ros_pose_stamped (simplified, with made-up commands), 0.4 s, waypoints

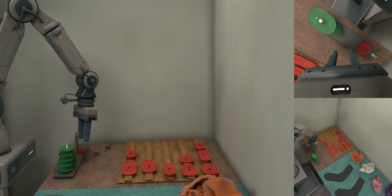R 386 124 101, -11 -6 -99, -61 79 2, 36. Base. Camera 648 -1321 478, -1 99 -16, 100 0 -3
pose: {position: {x: 0.3857, y: 0.1241, z: 0.1008}, orientation: {x: 0.322, y: -0.945, z: 0.010, w: 0.059}}
gripper: {position: 0.0362}
base: {forward: 0.0000, left: 0.0000, turn_left: 0.000}

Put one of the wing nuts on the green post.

pose: {position: {x: 0.4140, y: 0.1874, z: 0.0585}, orientation: {x: 0.555, y: -0.832, z: -0.002, w: 0.000}}
base: {forward: -0.0001, left: 0.0000, turn_left: 0.000}
